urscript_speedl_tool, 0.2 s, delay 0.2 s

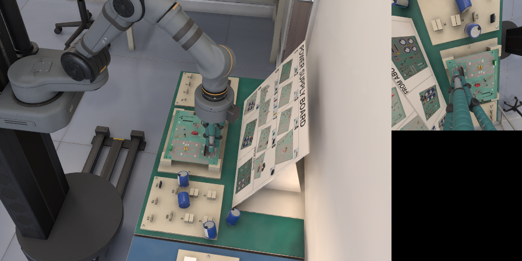R 48 913 797, 0 100 2, -93 1 -36, 11. Base. Camera 1775, 0 73 68, 100 0 0

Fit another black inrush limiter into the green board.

speedl(in_tool([-0.050, -0.031, -0.026, 0.00, 0.00, 0.00]), a=5)
rq_move(233)
set_base([0.000, 0.000, 0.00])
